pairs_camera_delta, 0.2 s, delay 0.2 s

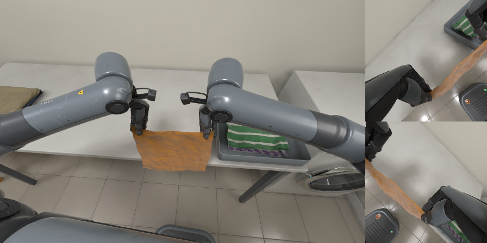R 76 42 520, 2 91 41, -4 -41 91, 0, tips 16 44 123, 24 55 126, 6 53 126, -13 47 121. L -140 27 529, -8 91 42, -12 41 -91, 0, tips 16 -39 124, 24 -51 125, 6 -50 125, -13 -48 121. Base. Head 9 52. Camera 1467, 0 -62 -78

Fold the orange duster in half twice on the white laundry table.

R: position x=+2 y=-23 z=+26 rotation rx=+7.9 ry=-0.4 rz=+0.2 thumb thumb_x=+3 thumb_y=+15 thumb_z=-6 index index_x=-1 index_y=-15 index_z=-6 middle middle_x=+0 middle_y=-8 middle_z=-4 ring ring_x=+0 ring_y=+0 ring_z=+0 | L: position x=+2 y=-23 z=+26 rotation rx=+7.4 ry=+0.8 rz=-0.5 thumb thumb_x=+4 thumb_y=-23 thumb_z=-9 index index_x=-1 index_y=+14 index_z=-5 middle middle_x=+0 middle_y=+7 middle_z=-4 ring ring_x=+0 ring_y=+0 ring_z=+0 | base forward=+0 left=+0 turn_left=+0.0
